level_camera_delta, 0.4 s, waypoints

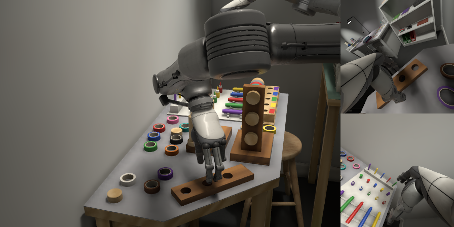R 207 313 1341, 0 100 0, -95 0 32, 104, tips 9 -10 133, 25 112 135, 7 113 135, -11 113 131. L 62 512 766, -1 100 0, -32 0 95, 69, tips 12 -8 134, 25 -93 135, 7 -93 135, -11 -44 71. Base. Camera 558, -2 42 91, 100 5 0

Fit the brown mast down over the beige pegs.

R500500500 L502508483500485500501t500501499i500499500m500500500r500500500 B500500500
